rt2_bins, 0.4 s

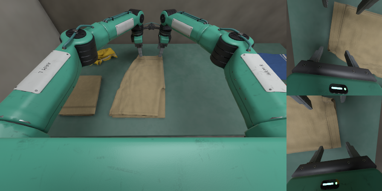R 796 -113 879, 0 12 -99, 100 0 0, 76. L 796 16 880, 1 -12 -99, -100 0 -1, 74. Base. Head 0 58. Camera 123 0 1386, 53 0 -85, 0 -100 0

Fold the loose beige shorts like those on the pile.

0 128 128 113 128 128 128 79 128 128 113 128 128 128 83 128 128 128 128 128
